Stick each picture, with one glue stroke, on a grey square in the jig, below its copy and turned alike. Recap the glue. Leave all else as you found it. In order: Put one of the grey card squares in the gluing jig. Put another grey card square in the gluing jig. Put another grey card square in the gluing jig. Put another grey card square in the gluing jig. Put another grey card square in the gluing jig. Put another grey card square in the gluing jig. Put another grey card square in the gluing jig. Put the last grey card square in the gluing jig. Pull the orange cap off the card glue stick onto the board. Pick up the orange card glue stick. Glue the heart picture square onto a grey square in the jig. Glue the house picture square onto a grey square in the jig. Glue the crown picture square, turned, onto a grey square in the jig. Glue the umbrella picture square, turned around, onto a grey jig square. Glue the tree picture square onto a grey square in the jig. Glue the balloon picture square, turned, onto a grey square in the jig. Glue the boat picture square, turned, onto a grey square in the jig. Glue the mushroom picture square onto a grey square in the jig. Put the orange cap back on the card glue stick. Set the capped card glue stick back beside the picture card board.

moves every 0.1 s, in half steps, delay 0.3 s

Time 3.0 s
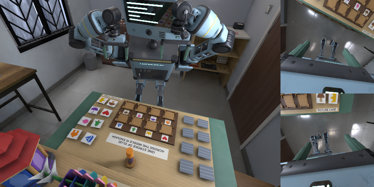C540 R468590434500600499401500512110e406573462 L543580416500600499401500511110e610563431

hold
R500494500 L500494500
R500482503e501482504 L500482503e499484504
R500468503e501466507 L500468503e500466508
R500454503e503456508 L500454503e499456510
R501448501e506454506 L501446501e494454511
R500452500e506456506 L500450500e496456510
R500458500499500501500e501458507 L500458500e499458507
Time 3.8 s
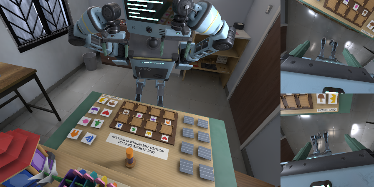C540 R468584434500600499401500512110e407569463 L543575416500600499401500511110e609559432

R499458499e501458507 L499460499e499458507
R501458499e501456507 L499458499497500500500e499456507
R501456499e501456507 L500458500e499456507
R500456500e501456507 L500456500500500500500e497456509
R499460499e501460507 L500460497e496458507
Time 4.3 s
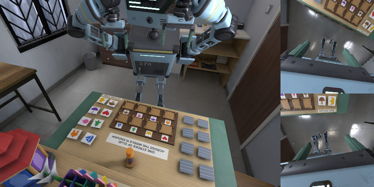C540 R468572434500600499401500512110e408557465 L543562416500600499401500511110e608547434

R500470497501500499500e499464504 L500470497e501464504
R500484497e497476503 L500486497e504476501
R500496497
hold
L500498500
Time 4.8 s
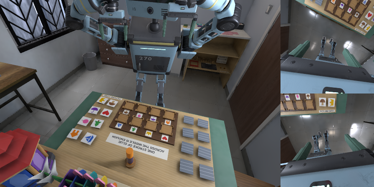C540 R468561434501600499401501512110e409546467 L543552416500600499401500511110e608536436

hold
hold
B504502498
R500500500 B513506493
B525511487
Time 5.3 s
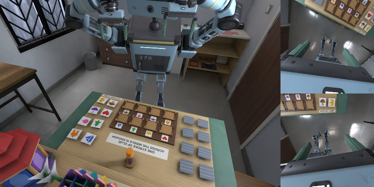C540 R468562434501600499401501512110e408545467 L543552416500600499401500511110e608535436

L503504491503500500500 B537516481
B547521476
B554524472
B557525471
B557525471
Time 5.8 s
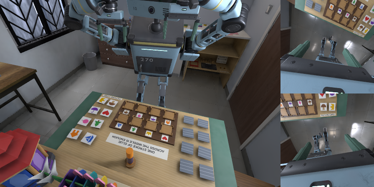C540 R468562424501600499401501516110e409545461 L542552403500600499401500516110e608535423

B554523472
B548520475
B538517480
B527512486
B514506492
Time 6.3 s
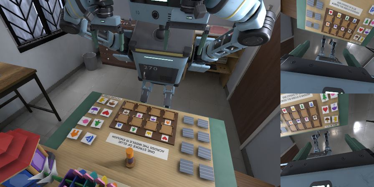C540 R466562399500600499404501527110e412545443 L539552370500600500403500526110e606535384

hold
hold
hold
hold
hold
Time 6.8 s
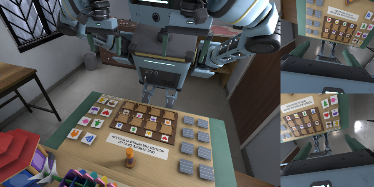C540 R465562391500600499405501530110e413545435 L536552360500600500404500530110e603535367

hold
hold
hold
hold
hold
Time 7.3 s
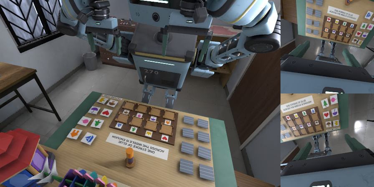C540 R465562392500600499405501530110e413545435 L536552360500600500404500530110e603535368

L501502496
L508516486
L521540465
L535566442500498503500
L551592426
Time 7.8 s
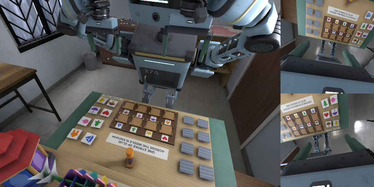C540 R465562392500600499405501530110e413545435 L536553359500600499404500530110e604535368

L563612425
L569624430
L570624443501500499500
L566614459501502499500
L555594473500502497500
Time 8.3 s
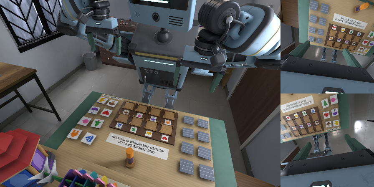C540 R465562392500600499405501530110e413545435 L548575342499600500404499529110e616548361

L538562487
L520532494
hold
L500500500
hold
